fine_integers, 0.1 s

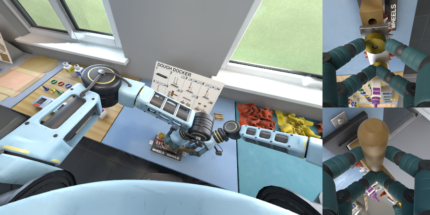R 288 -135 100, -27 78 -57, -74 21 64, 19, tips 18 -20 131, 19 16 131, -19 6 130, -19 -5 131. L 309 -32 185, 15 34 -93, -92 39 0, 19, tips 19 16 129, 19 -19 131, -19 -5 126, -19 4 126. Base. Camera 125 2 704, 56 4 -83, 6 -100 0
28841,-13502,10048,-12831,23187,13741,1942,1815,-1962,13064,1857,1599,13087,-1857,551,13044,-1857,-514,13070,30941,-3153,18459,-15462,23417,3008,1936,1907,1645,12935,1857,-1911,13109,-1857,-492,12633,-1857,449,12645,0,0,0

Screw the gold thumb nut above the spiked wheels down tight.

28828,-13499,10058,-12844,23179,13730,441,1804,-758,12663,1957,-301,12286,-1857,-1199,12132,-1857,1279,12072,31065,-3172,18517,-14171,24127,2778,445,1834,-1376,11184,1857,2785,9611,-1857,2576,10142,-1857,-2622,10061,-3,-2,-2
